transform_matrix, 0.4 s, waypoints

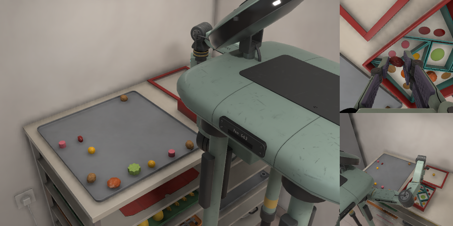R 652 -279 106, 0 1 -100, -63 -78 -1, 29. Base. Camera -371 615 868, 68 -49 -55, -59 -81 -1
matrix: 0.780 -0.626 0.002 0.652 -0.626 -0.780 0.006 -0.279 -0.002 -0.006 -1.000 0.106; gripper: 0.029
base: 0.000 0.000 0.000

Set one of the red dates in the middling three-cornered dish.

matrix: 0.875 -0.483 0.002 0.649 -0.483 -0.875 0.000 -0.369 0.002 -0.001 -1.000 0.081; gripper: 0.027
